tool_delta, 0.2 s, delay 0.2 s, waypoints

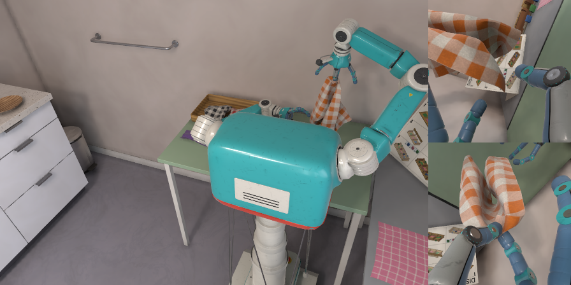R 433 658 1188, 4 97 25, 48 -24 84, 0, tips 0 -5 124, 75 0 122, 0 6 122, -75 0 122. L 346 915 1257, 78 -1 -63, -57 42 -71, 50, tips 0 32 123, 96 0 108, 0 -32 123, -96 0 108. Base. Camera 1095, -6 62 78, 100 9 0

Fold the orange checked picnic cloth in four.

R500500500500500501500t500534468i500500500m500460456r499500500 L499500522501500498499t500499500i500500500m500500500r500500500 B501500500
